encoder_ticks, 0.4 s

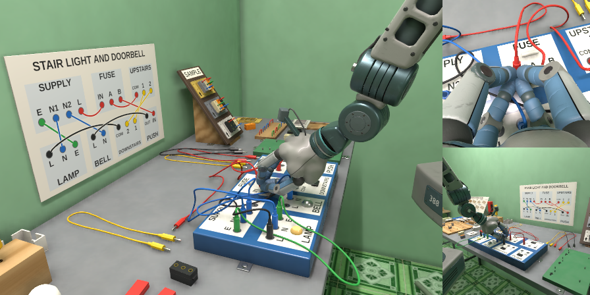R joints -64 112 26 136 2 -31 137, 438 -204 71, 48 -58 -66, -84 -10 -53, 1, tips 0 -12 159, 14 0 159, 0 9 159, -10 0 160. Torso joints 573. Base. Camera 651 449 396, -16 -93 -33, -98 18 -5
1320,3323,2342,3596,2068,1700,3608,1,0,-12,159,14,0,159,0,9,159,-10,0,160,573,0,0,2048

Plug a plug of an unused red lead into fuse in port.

1310,3331,2330,3617,2070,1691,3611,0,0,-3,154,2,0,153,0,-3,153,5,0,153,573,0,0,2048
